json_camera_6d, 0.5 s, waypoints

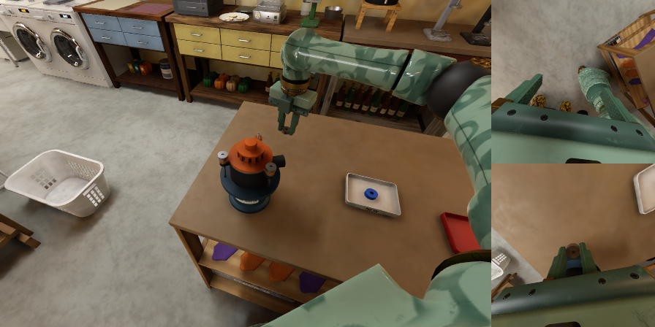R 119 -102 616, 0 67 74, 82 42 -39, 24. L -508 76 222, 0 67 74, 92 -29 26, 110. Base. Head -23 48. Camera 574, 0 -67 -74
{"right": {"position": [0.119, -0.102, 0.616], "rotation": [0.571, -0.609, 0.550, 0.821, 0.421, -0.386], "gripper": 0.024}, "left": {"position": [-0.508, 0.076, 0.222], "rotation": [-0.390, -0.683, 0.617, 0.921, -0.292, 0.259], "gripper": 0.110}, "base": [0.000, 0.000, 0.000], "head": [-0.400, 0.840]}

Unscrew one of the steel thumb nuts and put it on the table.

{"right": {"position": [0.169, -0.058, 0.705], "rotation": [0.997, 0.057, -0.049, -0.075, 0.744, -0.664], "gripper": 0.012}, "left": {"position": [-0.509, 0.076, 0.222], "rotation": [-0.390, -0.684, 0.616, 0.921, -0.291, 0.260], "gripper": 0.110}, "base": [0.000, 0.000, 0.000], "head": [-0.400, 0.840]}
